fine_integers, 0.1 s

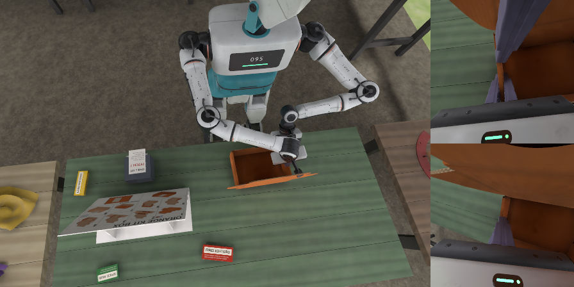R 487 136 92, -1 28 -96, 5 -96 -28, 0. L 453 143 24, 55 2 -84, 4 -100 0, 10. Base. Camera 713 -232 1053, -35 5 -94, 11 99 1
48672,13618,9168,-28548,-732,74,0,45283,14297,2379,-29978,-658,-8981,976,0,0,0

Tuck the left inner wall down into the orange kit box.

48875,13145,6437,-28767,-674,142,33,45307,14352,2159,-30008,-690,-8926,823,0,4,4
